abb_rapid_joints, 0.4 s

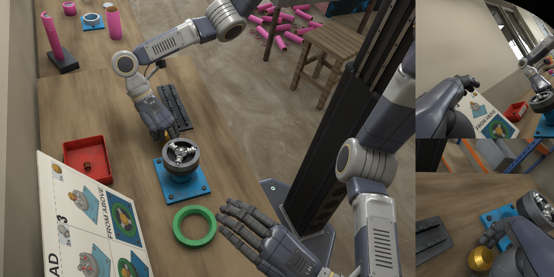R joints 22 34 -41 47 56 -91 -117, 441 -142 25, 0 0 -100, -51 86 0, 50, tips 15 15 125, 24 79 125, 6 80 125, -10 40 66, -21 39 60. L joints 41 12 17 75 80 -115 -87, 388 281 206, 32 -69 -66, -44 51 -74, 96, tips 15 26 114, 21 -121 115, 4 -121 116, -13 -121 112, -29 -118 92. Torso joints 728. Base. Camera 578 496 761, -26 -61 -75, -94 33 6
T_ROB_R: MoveAbsJ [21.8,33.8,-40.7,47.5,55.6,-91.3,-117.0], vmax, fine, tool0;
T_ROB_R: g_MoveTo 49.7;
T_ROB_R: Set_thumb [15.0,14.7,124.5];
T_ROB_R: Set_index [23.8,79.2,125.5];
T_ROB_R: Set_middle [6.0,79.6,125.3];
T_ROB_R: Set_ring [-9.8,40.1,66.1];
T_ROB_R: Set_little [-21.5,39.1,59.7];
T_ROB_L: MoveAbsJ [40.6,12.4,16.6,75.2,80.3,-115.1,-87.4], vmax, fine, tool0;
T_ROB_L: g_MoveTo 96.0;
T_ROB_L: Set_thumb [14.9,26.1,114.5];
T_ROB_L: Set_index [21.1,-120.8,115.0];
T_ROB_L: Set_middle [4.1,-121.1,116.2];
T_ROB_L: Set_ring [-12.8,-121.2,112.3];
T_ROB_L: Set_little [-28.6,-117.5,91.8];
Set_torso [728.1];
Set_base [0.0,0.0,0.0];

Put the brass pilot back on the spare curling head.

T_ROB_R: MoveAbsJ [21.9,33.7,-40.7,47.7,55.6,-91.3,-117.0], vmax, fine, tool0;
T_ROB_R: g_MoveTo 27.6;
T_ROB_R: Set_thumb [15.0,26.7,124.5];
T_ROB_R: Set_index [23.8,66.9,125.5];
T_ROB_R: Set_middle [6.0,67.3,125.3];
T_ROB_R: Set_ring [-10.2,40.2,66.4];
T_ROB_R: Set_little [-21.3,39.1,59.7];
T_ROB_L: Set_thumb [15.1,27.0,113.9];
T_ROB_L: Set_index [21.6,-121.1,114.6];
T_ROB_L: Set_middle [4.1,-121.2,116.2];
T_ROB_L: Set_ring [-12.8,-121.3,112.3];
T_ROB_L: Set_little [-28.6,-118.0,92.2];
Set_base [0.1,0.0,0.0];
